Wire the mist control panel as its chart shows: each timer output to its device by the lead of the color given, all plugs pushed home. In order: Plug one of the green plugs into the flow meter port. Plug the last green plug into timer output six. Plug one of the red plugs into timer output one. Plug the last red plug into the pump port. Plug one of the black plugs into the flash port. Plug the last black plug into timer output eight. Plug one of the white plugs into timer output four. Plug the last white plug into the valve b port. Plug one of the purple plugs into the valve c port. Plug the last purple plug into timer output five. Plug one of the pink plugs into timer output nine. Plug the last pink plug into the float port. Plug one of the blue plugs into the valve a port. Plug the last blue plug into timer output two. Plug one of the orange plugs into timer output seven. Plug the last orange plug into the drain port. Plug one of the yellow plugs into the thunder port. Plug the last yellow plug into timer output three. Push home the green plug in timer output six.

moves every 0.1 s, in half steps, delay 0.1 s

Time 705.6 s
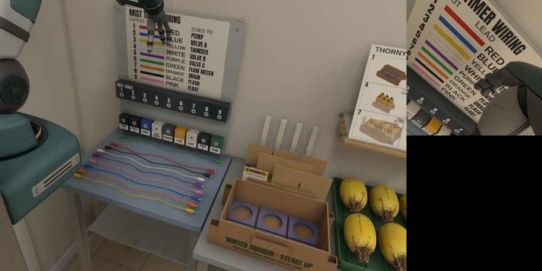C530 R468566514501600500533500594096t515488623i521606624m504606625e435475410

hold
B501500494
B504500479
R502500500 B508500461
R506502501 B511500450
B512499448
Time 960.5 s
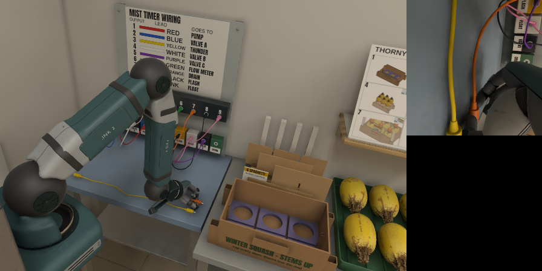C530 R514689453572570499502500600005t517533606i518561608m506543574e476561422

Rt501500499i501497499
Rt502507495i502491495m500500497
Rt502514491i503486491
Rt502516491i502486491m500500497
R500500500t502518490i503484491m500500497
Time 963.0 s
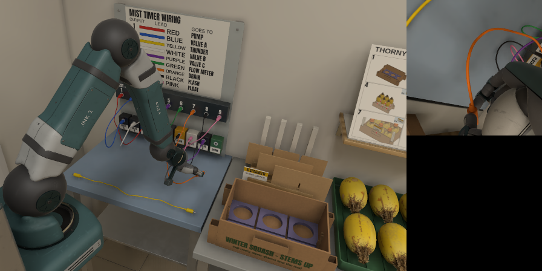C530 R515662464587547513459555573003t518534606i518558608m507545562e458538410

R503468526481474490500t502517490i503486491
R503468526481474490500t502518489i503484490
R504468528481474488500t502517490i503486491
R504468528481472488500i503485491
R505470532481472490500t502518489i502484490
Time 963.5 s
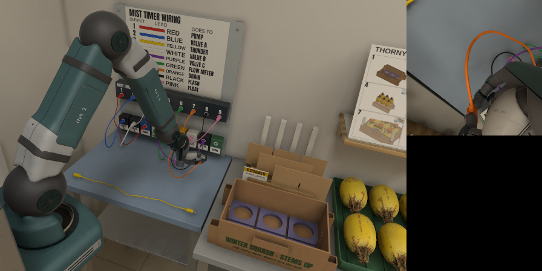C530 R516654471587542525451570552003t518534606i519558608m507545562e455535408

R509478537481472490500
R514498550484474491500t502517490i503486491
R520522565486478492500t502518489i503484490
R524540572490482495500
R522550573494488496500
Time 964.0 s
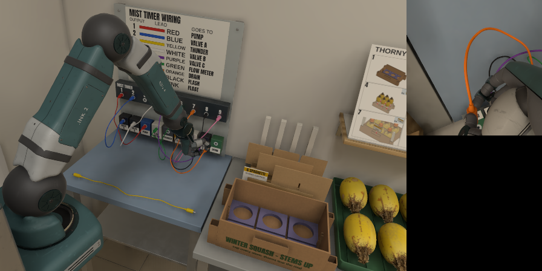C530 R519651484583539540449582526003t518534607i519558608m507545562e456538413

R522554573497490497500
R522556571497490497500
R520552567497492497500
R518542562499494498500
R513526553499496498500
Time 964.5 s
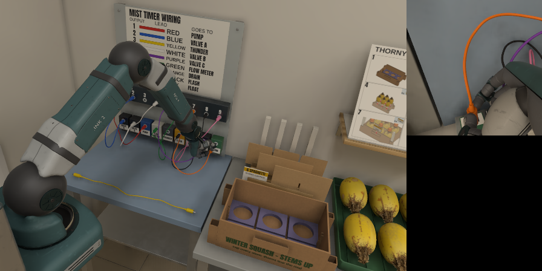C530 R526667505579539547448584516003t518534607i518558608m507545562e464559429

R509512542500496500500t502519488i504483489
R506504528t501518490i503484490
Rt502519489i504483490
R501500502t501518490i503484490
Rt502516491i503485491
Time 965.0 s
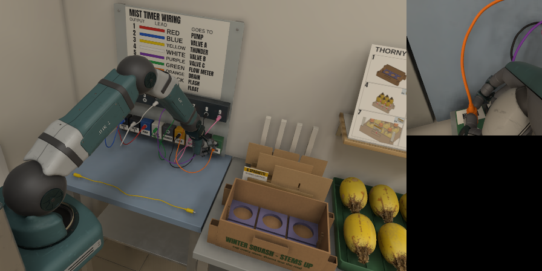C530 R528670513578539549448584515003t518534607i519558608m507545562e465564432

Rt501512494i502489494
Rt501510495i502491495
R503498501500498500500
R505496507496496499500
R506494511494494500500
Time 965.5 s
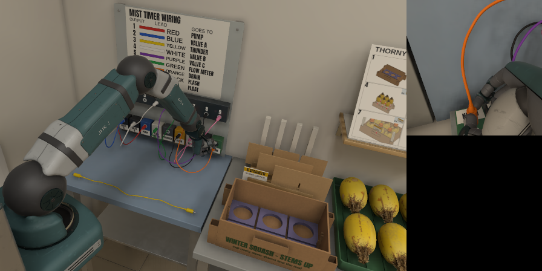C530 R528669514578539549449585514003t518534607i519557608m507545562e465564432

R506496511496496499500i502490495
R506498511t501513493i502488493
R505500509
R503500508t501510495i501491495
R501500508t501512494i501489494
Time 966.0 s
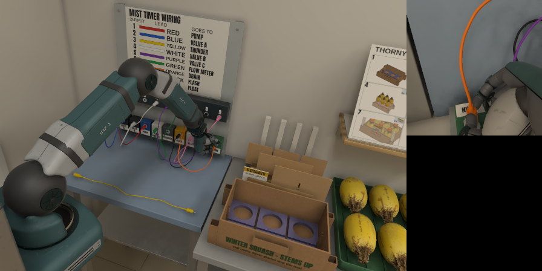C530 R529669516576540550448585510003t518534607i519557608m507545562e466566433

R501500508500500500500t501514493i501488493
Rt502516491i503486491
Rt501517490i503484490
Rt502519489i504483489
Rt502520488i504482488
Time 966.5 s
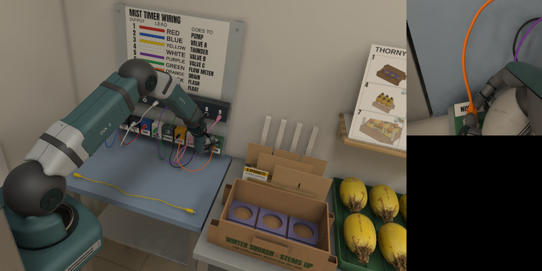C530 R529669517576541550448585510003t519534607i518557608m507545562e465566434

Rt501520488
hold
hold
hold
R503498508
R503496509
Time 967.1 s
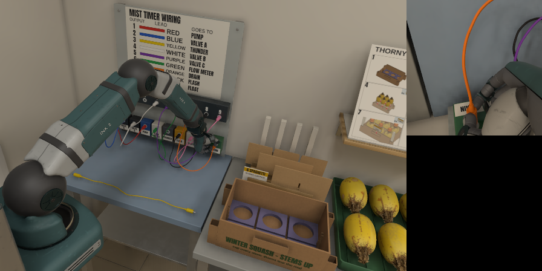C530 R529669517576541550448585510003t519534607i518557608m507545562e465566434

R505496513
R505496515
R507496519
R510498522
hold
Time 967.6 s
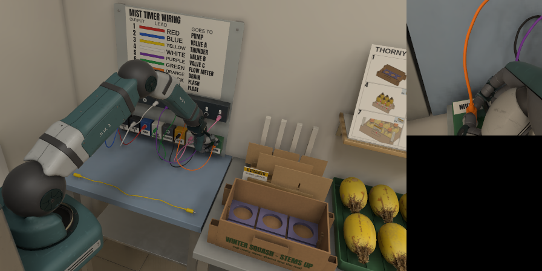C530 R529669518576541550448585510003t520534607i518557608m507545562e465567434

hold
hold
hold
hold
hold
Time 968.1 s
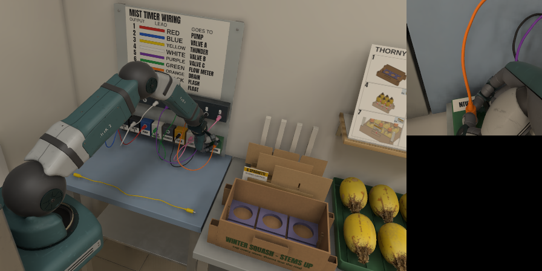C530 R529669519576541551448585509003t520534607i518557608m507545562e466568435

hold
R506496511500500500500
R505496509
R504496505
R502496499m500500501
R501496497t499516491i503487491m500499503
Rt498506496i501496496m500498507
Rt498498499i500504499m500499507
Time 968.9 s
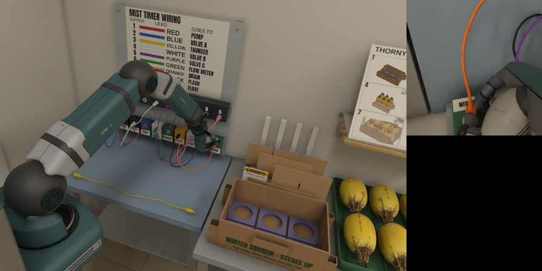C530 R529669519576541551448585509002t520534607i518557608m507545563e465567434

Rt498497500i500505500m500500506
Rt498496500i499505500m500500504
R501500496t499498500m500500504
R496502484i500501500m499501505
R491500469500502500500m499501505
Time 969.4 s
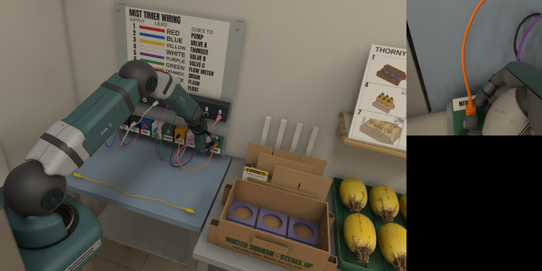C530 R529668519576541551448585509007t517531606i518563608m507543572e465567434

R481494460i500499500m500501504
R474486456m500500502
R471472449503504501500m500500499
R472458440505510502500m500500498
R475446430508514504500m500500498
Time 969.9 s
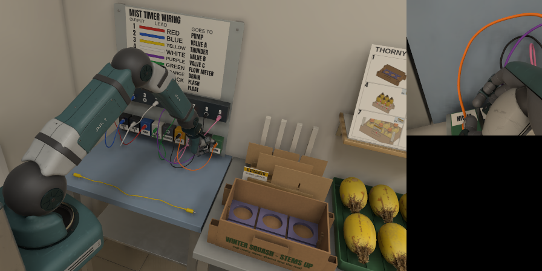C530 R524665508577541550448585511007t517531606i518563608m506544577e462557429

R475438424508516505500t501498500i500501500
R474436418509518507500
R476440415509520507500t500499500
R479460418512524509500i500501500
R483482423517530511500
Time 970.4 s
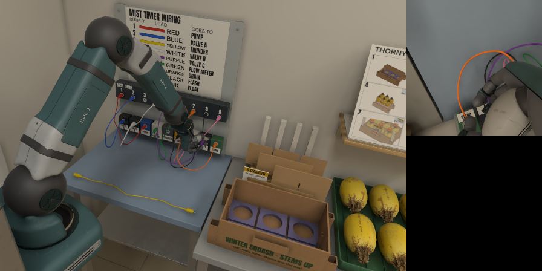C530 R516649487582540541447581527009t518530606i518564608m506544575e454537412

R489506434519532510500
R492524443519530510500
R494532449519530512500
R495534451519530512500
R495534451519528512500
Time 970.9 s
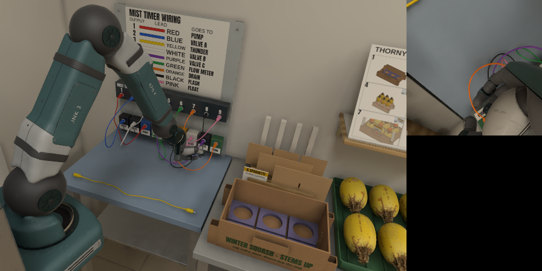C530 R512652467587544522452566557009t518530606i518564608m506544575e452533405

R495534451519528512500
R496534453519528512500
R494532453521528510500
R495532451521528510500
R495534451521528511500
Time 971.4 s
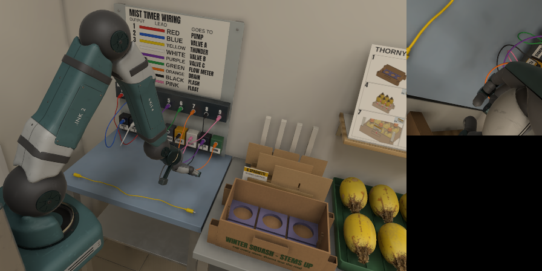C530 R510661455586550509463550578009t518530606i518564608m506544575e456535406

R496534453521528511500
R496532453521528511500
R496532455523528511500
R497532456522528509500
R496534465522526509500
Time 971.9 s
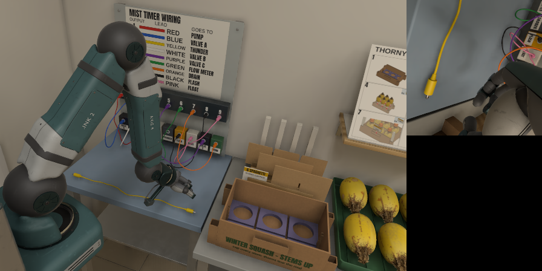C530 R509670442581558497483529594009t518530606i518564608m506544575e464540409

R496534478523524511500
R496536495523520511500
R496536508525516510500
R497528514520512508500
R498518513513508506500
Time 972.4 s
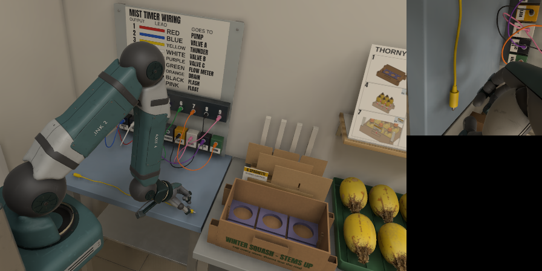C530 R507681438573568495503505600009t518530606i518564608m506544575e474553416

R498510507508504504500
hold
hold
hold
R503512508500498500500
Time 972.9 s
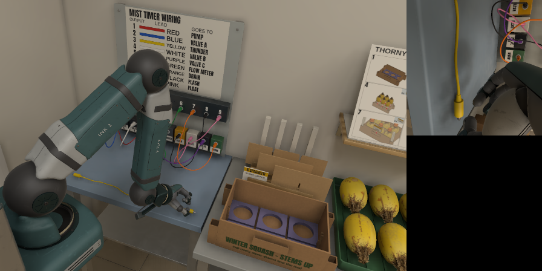C530 R507683440572570496506500600009t518530606i518564608m506544575e475555417

R505526513
R504530511
R502526506
R500514500
R500504500
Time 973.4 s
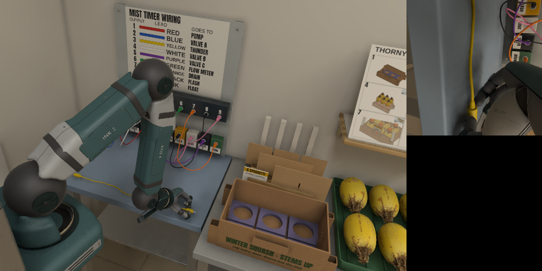C530 R508689442572570497505500600009t517530606i518564608m506544575e477561420

hold
Rt500505500i500495500
hold
Ri500495500
Ri501495500
Rt501500499i501497499m500500499
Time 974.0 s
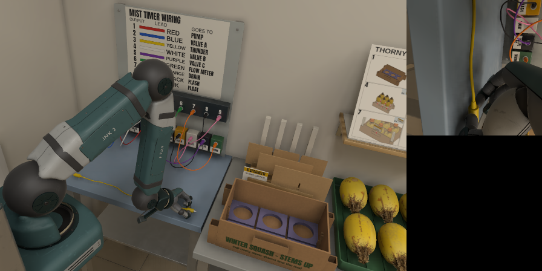C530 R508689442572570497505500600003t517534606i518561608m506544575e477561420

Rt502507496i502491495m500500497
Rt502514492i503486491
Rt502516491i503486491m500500497
Rt502518490i503484491m500500497
Rm500500497
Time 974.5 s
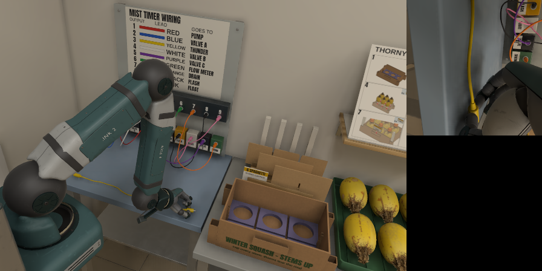C530 R508689442572570497505500600002t518534606i518559607m506544571e477561420

Rm500500497
Rm500500497
hold
R499498496496498499500m500500497
R498486494490494497500
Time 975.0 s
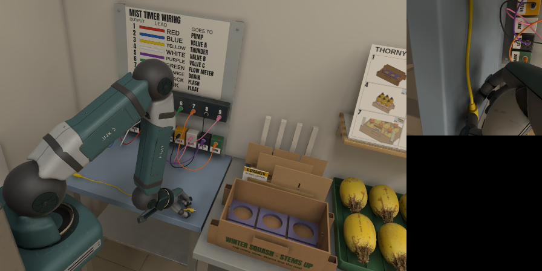C530 R508689442572570497505500600002t517535606i520558608m506544567e477561420

R495470493487490494500t503516491i502485491m500500497
R492456490481486494500t502511493i501489493
R486452497478482493500t502507496i501493496m500501498
R479454512478476493500t501509495i502492496
R470460528480472492500t500508495i500493496
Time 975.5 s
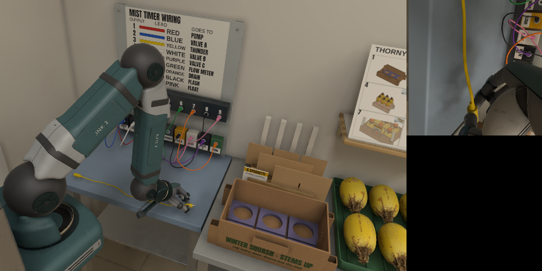C530 R505679441576565496492516598002t518534606i519558608m506544563e468547414

R464464543483470494500
R461466550485470495500t501510494i501491495
R458468554485468495500t501509495i501492496
R457470556485468493500t501511494i502491495
R455470557486468492500t501513493i502489494
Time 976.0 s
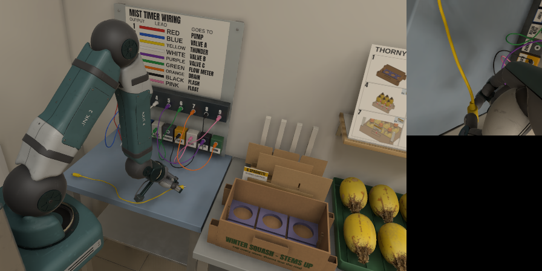C530 R495669453580560508466533588003t518534606i518558607m506545562e454538412

R455468557487468494500t502515492i503487493
R455468557486468492500t502516491i503486492
R455468557486468492500t502518489i503484490
R453468558486468492500
R453466558486468492500t502519488i503483490
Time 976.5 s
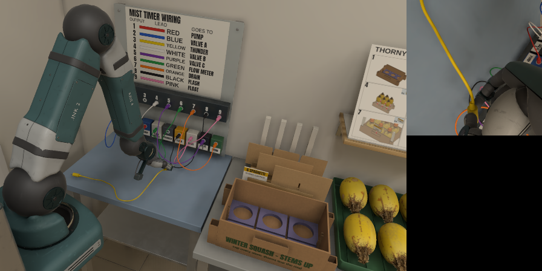C530 R485661468580556523447546571002t518534606i519558608m506545562e445533410

R453466558488470491500
R452466560488468491500
R452466562488468490500
R454472566488468490500
R459480575488470490500
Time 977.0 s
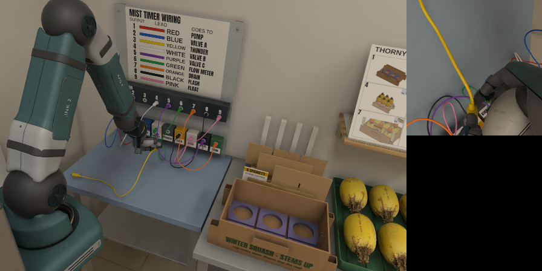C530 R472651484575553540434559546002t518534606i519558608m506545562e437530408

R473498582488474491500
R488520585491480493500
R504540582494488496500
R515550576497492497500
R520556572499494496500
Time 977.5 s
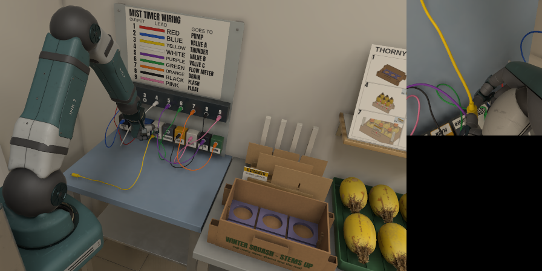C530 R468655509569552551431568525002t518534606i519558608m506545562e438541424

R521556569499496496500
R520550567497496497500
R518542562
R517528551499498498500
R512514540t502519489i503482488
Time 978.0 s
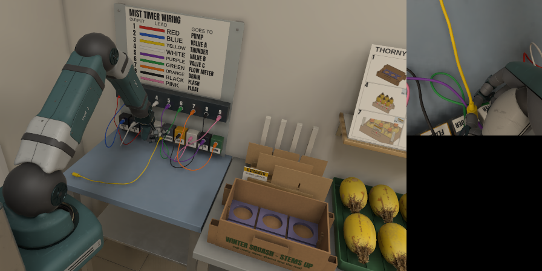C530 R473668527568552552432570520002t518534606i519558608m506545562e442557438

R507504525
R502500512502500499500
hold
Rt502518489i503483489
Rt502514492i503487492
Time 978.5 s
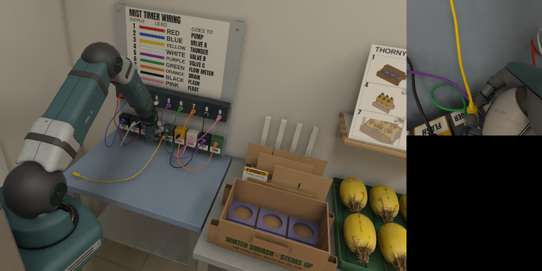C530 R475669532568551552432571520002t517534607i518558608m506545562e442559440

R503500501497498499500t501510495i501491495m500501499
R506496506488490496500
R510496509483486494500t501510495
R508498510490490497500m500500501
R506498511
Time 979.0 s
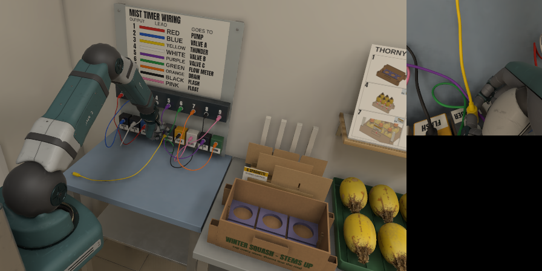C530 R476669533566553553433574509003t517534607i518558608m506546561e443561441

R503500509500500500500
R503500508
R502500506
Rt501512494i502489494
R501500504t502514493i503487493
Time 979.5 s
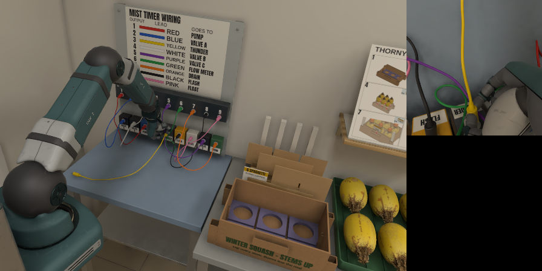C530 R476669535566553553433574508003t518534607i518558608m506546562e443562441

R500500506t502515492i503486492
Rt502517490i504484490
R499500504t502519489i504483489
Rt502520488i504482488
hold
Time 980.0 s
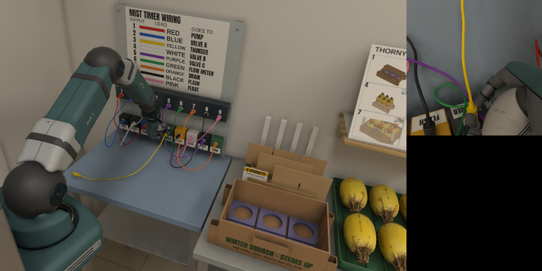C530 R476669535566553553433574508003t519534607i518557608m506546562e443563441

hold
hold
R500500506
R502498510
R502498512
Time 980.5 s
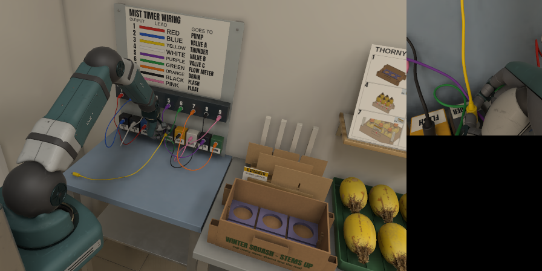C530 R476669535566553553433574509003t519534607i519557608m506546562e443563442

R504498516
R505498519
R506498521
hold
hold
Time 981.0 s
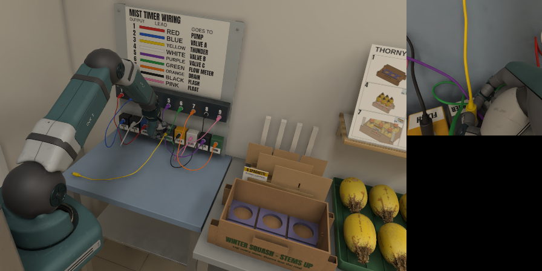C530 R476669537566554553433574508003t521534607i519557608m506546562e443564442

hold
R503498509500500500500
hold
R501498502
R501498497t499519489i503483490
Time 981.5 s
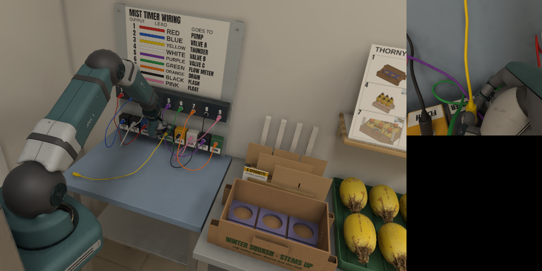C530 R476669538565553553433574508003t521534607i519557608m506546562e443564442

R501498496t498514492i502489493m500499503
Rt497504497i500498498m500498507
Rt497498499i499505499m500497509
Rt497497500i499505500m500499505
Rt498496500i499505500m500500504
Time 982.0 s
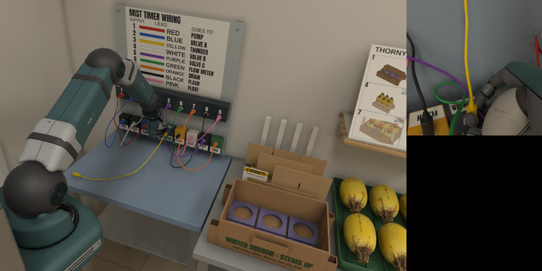C530 R476669537566553553433574508004t518533606i518561608m506543571e443564442

R499500498t499498500m500501505
R495500485t500499500i500502500m500500503
R489498470m500501502
R481492460500498500500
R475484456
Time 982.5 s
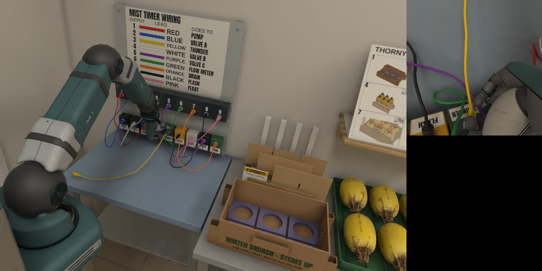C530 R474668531565553554433574508008t517531607i518564608m506543575e442559439

R473470450501502502500i500499500
R474456441501506504500
R475446432502510506500m500500499
R476440423503512508500t500499500i500501500
R476436422503514508500i500501500
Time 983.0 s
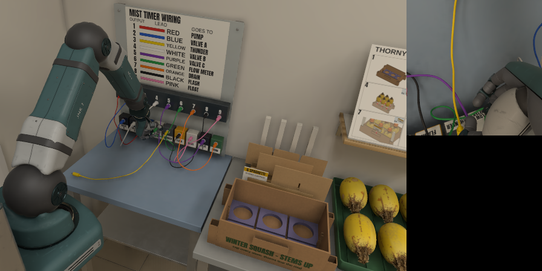C530 R466656514566555551431571514009t517530607i518564608m506544574e437542426

R472438423503514509500
R467450427505520513500
R462466437504524518500
R461488457505526519500
R461508474508528521500
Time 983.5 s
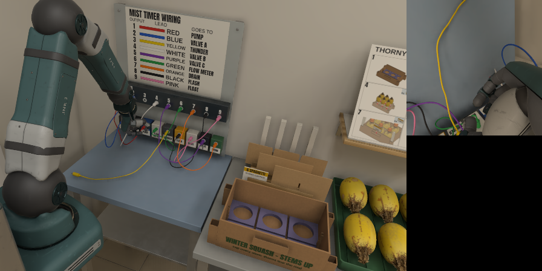C530 R457645496567561542426560531010t517530607i518565608m506544574e432529409

R460516483508530523500
R460516485506528523500
R460518485506528521500
R458518485506528523500
R458518485508526523500
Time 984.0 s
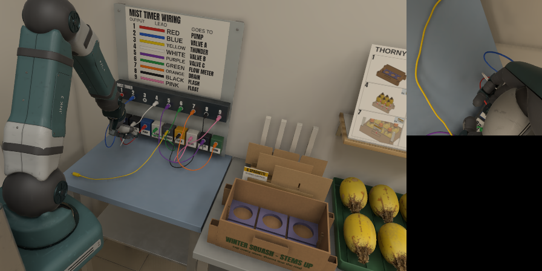C530 R447649491564571529427543553010t517530607i518565608m506544574e429529408

R458518483508526523500
R460516483506526523500
R460516485504526524500
R460518485504526524500
R460518483504526524500
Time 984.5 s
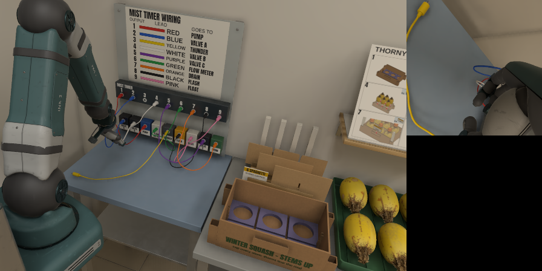C530 R436654487553583519436524573010t517530607i518565608m506544574e427529408

R460516483507526525500
R462516482507526525500
R462518484505524526500
R462518484503524526500
R462518482503524526500
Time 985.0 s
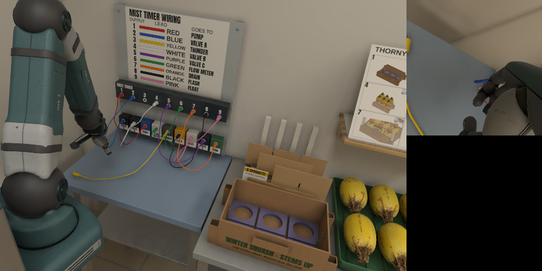C530 R424660481533594512454505589010t517530607i518565608m506544574e424530410

R462518482503524526500
R462518482503524526500
R462518484503524526500
R463518481501524527500
R462518482501522527500
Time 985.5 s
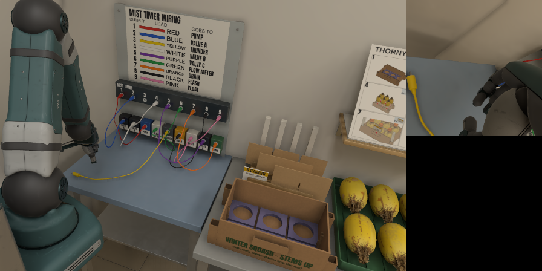C530 R414665476511599509476494597010t517530607i518565608m506544574e421532414

R462518482501522527500
R462520482502522529500
R463520481502522529500
R463520481500522530500
R463520481500522530500
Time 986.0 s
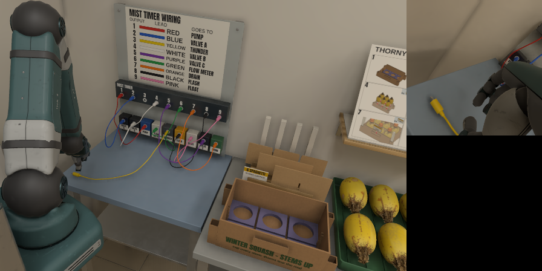C530 R403671471486598511500489599010t517530607i518565608m506544574e416536419

R463520481500520530500
R464522483498520529500
R469524490498520529500
R482526502500522528500
R493528515499524526500
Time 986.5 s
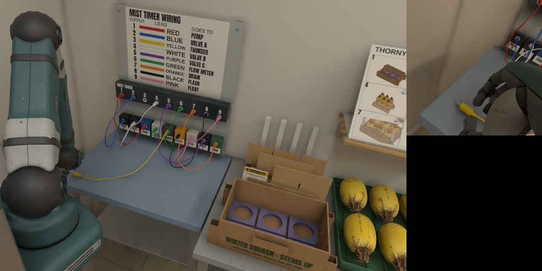C530 R394676468465592514520493598010t517530607i518565608m506544574e412542426

R503530525497524522500
R508530529498522518500
R509524524500516513500
R509514518501512508500
R507506508
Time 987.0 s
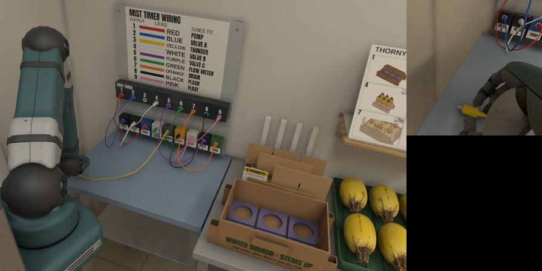C530 R394683475452585521540500592010t517530607i518565608m506544574e411552435

hold
R502500499500500500500
hold
R501502502
R503508508500502500500
R505514513
R505520515500502500500
